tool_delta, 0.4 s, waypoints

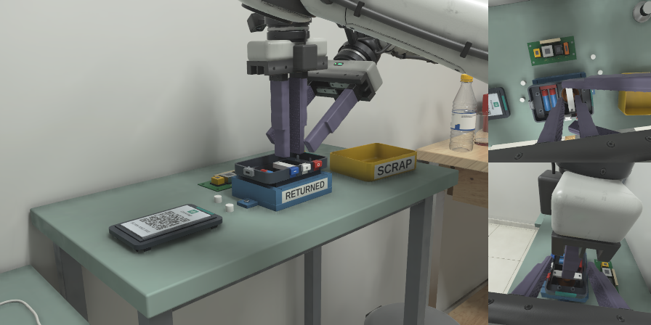R 72 169 775, -62 58 -52, -65 0 76, 73. L 66 182 769, 0 100 -1, 76 0 65, 22. Base. Camera 257, -1 26 97, 100 3 0

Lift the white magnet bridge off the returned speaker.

R482500514500500500500 L500501525500501501500 B500500500
